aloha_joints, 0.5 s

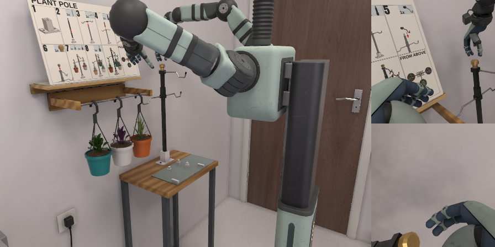R joints 145 -1 5 64 29 -47 -3, 636 -245 1295, -9 -4 -100, 93 -36 -7, 43, tips 12 11 104, 20 67 105, 4 67 105, -8 34 51. L joints 136 54 61 116 21 -10 -18, 494 65 1288, -4 -70 -72, -92 30 -24, 81, tips 13 10 103, 18 -89 104, 3 -89 105, -11 -90 102. Torso joints 839. Base. Camera -215 917 1333, 50 -82 -26, -85 -52 -1
[2.379, 0.944, 1.066, 2.025, 0.374, -0.178, -0.319, 1.00, 0.013, 0.010, 0.103, 0.018, -0.089, 0.104, 0.003, -0.089, 0.105, -0.011, -0.090, 0.102, 2.530, -0.014, 0.093, 1.116, 0.500, -0.829, -0.060, 0.54, 0.012, 0.011, 0.104, 0.020, 0.067, 0.105, 0.004, 0.067, 0.105, -0.008, 0.034, 0.051, 0.839, 0.000, 0.000, 0.000]

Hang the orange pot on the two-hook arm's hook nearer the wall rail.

[2.378, 0.944, 1.066, 2.024, 0.374, -0.178, -0.319, 1.00, 0.013, 0.010, 0.103, 0.018, -0.089, 0.104, 0.003, -0.089, 0.105, -0.011, -0.090, 0.102, 2.645, 0.011, 0.150, 1.339, 0.669, -0.621, 0.230, 0.49, 0.013, 0.013, 0.104, 0.020, 0.066, 0.105, 0.005, 0.066, 0.105, -0.008, 0.034, 0.055, 0.839, 0.000, 0.000, 0.000]
